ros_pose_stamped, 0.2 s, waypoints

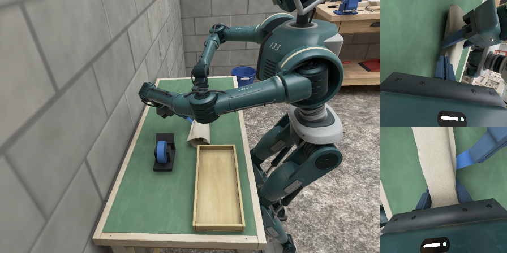R 387 -41 821, 0 43 -90, 100 -1 0, 52. L 455 2 866, -60 -32 -73, -77 1 63, 2. Base. Camera 319 936 1467, 10 -81 -57, -99 -8 -7
right_pose: {position: {x: 0.3868, y: -0.0414, z: 0.8212}, orientation: {x: -0.694, y: -0.685, z: -0.158, w: 0.157}}
right_gripper: {position: 0.0523}
left_pose: {position: {x: 0.4550, y: 0.0015, z: 0.8659}, orientation: {x: 0.691, y: -0.623, z: -0.127, w: 0.344}}
left_gripper: {position: 0.0016}
base: {forward: 0.0000, left: 0.0000, turn_left: 0.000}

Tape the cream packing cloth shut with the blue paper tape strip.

right_pose: {position: {x: 0.3867, y: -0.0414, z: 0.8204}, orientation: {x: -0.694, y: -0.685, z: -0.158, w: 0.157}}
right_gripper: {position: 0.0499}
left_pose: {position: {x: 0.4452, y: 0.0024, z: 0.8664}, orientation: {x: 0.692, y: -0.629, z: -0.114, w: 0.334}}
left_gripper: {position: 0.0047}
base: {forward: 0.0001, left: 0.0000, turn_left: 0.000}
